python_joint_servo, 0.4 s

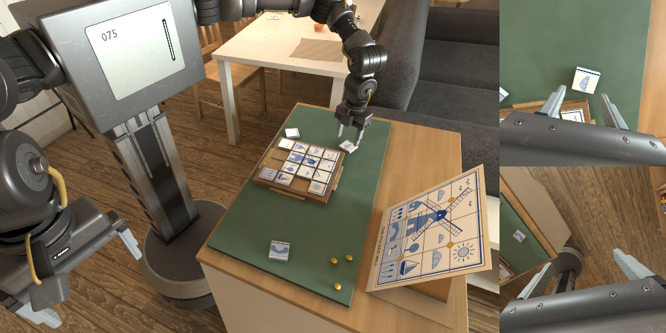R joints 131 43 -129 107 -73 25 148, 498 -358 354, 0 0 -100, 0 -100 0, 110. L joints 84 56 -113 86 -62 -1 24, 491 474 68, -1 0 -100, 99 -12 -1, 62. Torso joints 758. Base. Camera 788 -327 724, -51 51 -70, 75 66 -7
right.servo_j([2.288, 0.748, -2.256, 1.874, -1.268, 0.433, 2.587])
right.gripper.move(0.110)
left.servo_j([1.459, 0.970, -1.968, 1.500, -1.085, -0.022, 0.414])
left.gripper.move(0.062)
torso.move(0.758)
base.move(0.000, 0.000, 0.000)

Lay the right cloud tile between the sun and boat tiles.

right.servo_j([2.287, 0.747, -2.256, 1.873, -1.268, 0.434, 2.586])
left.servo_j([1.451, 0.968, -1.976, 1.446, -1.069, -0.003, 0.335])
